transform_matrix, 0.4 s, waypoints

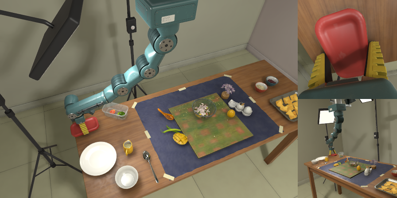R 122 442 14, 0 -7 -100, -100 1 0, 87. Base. Camera -692 347 1070, 61 -25 -75, -38 -92 0
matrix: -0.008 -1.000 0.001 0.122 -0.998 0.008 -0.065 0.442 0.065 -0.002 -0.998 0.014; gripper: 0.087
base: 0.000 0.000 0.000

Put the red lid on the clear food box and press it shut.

matrix: -0.008 -1.000 0.002 0.122 -0.998 0.008 -0.065 0.442 0.065 -0.002 -0.998 0.021; gripper: 0.084
